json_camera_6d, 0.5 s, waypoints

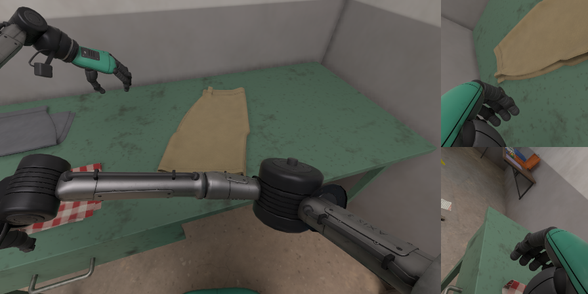R -373 167 324, -31 64 70, -95 -17 -27, 62, tips 15 8 124, 21 85 125, 4 86 125, -13 86 122, -27 86 110. L -336 -184 605, -12 41 90, -95 22 -23, 54, tips 15 -12 124, 21 -81 125, 4 -82 125, -13 -82 122, -28 -83 109. Base. Head -3 42. Camera 1311, 1 -67 -75
{"right": {"position": [-0.373, 0.167, 0.324], "rotation": [0.054, 0.746, -0.663, -0.948, -0.170, -0.269], "gripper": 0.062, "thumb": [0.015, 0.008, 0.124], "index": [0.021, 0.085, 0.125], "middle": [0.004, 0.086, 0.125], "ring": [-0.013, 0.086, 0.122], "little": [-0.027, 0.086, 0.110]}, "left": {"position": [-0.336, -0.184, 0.605], "rotation": [0.292, 0.884, -0.366, -0.948, 0.217, -0.231], "gripper": 0.054, "thumb": [0.015, -0.012, 0.124], "index": [0.021, -0.081, 0.125], "middle": [0.004, -0.082, 0.125], "ring": [-0.013, -0.082, 0.122], "little": [-0.028, -0.083, 0.109]}, "base": [0.000, 0.000, 0.000], "head": [-0.051, 0.734]}

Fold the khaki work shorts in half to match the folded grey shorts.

{"right": {"position": [-0.321, 0.140, 0.348], "rotation": [-0.082, 0.737, -0.671, -0.956, -0.250, -0.157], "gripper": 0.044, "thumb": [0.015, 0.023, 0.124], "index": [0.021, 0.076, 0.125], "middle": [0.004, 0.080, 0.125], "ring": [-0.013, 0.081, 0.122], "little": [-0.027, 0.082, 0.110]}, "left": {"position": [-0.328, -0.182, 0.605], "rotation": [0.363, 0.843, -0.397, -0.924, 0.273, -0.266], "gripper": 0.050, "thumb": [0.015, -0.014, 0.124], "index": [0.021, -0.079, 0.125], "middle": [0.004, -0.079, 0.125], "ring": [-0.013, -0.080, 0.122], "little": [-0.028, -0.082, 0.109]}, "base": [0.000, 0.000, 0.000], "head": [-0.049, 0.732]}
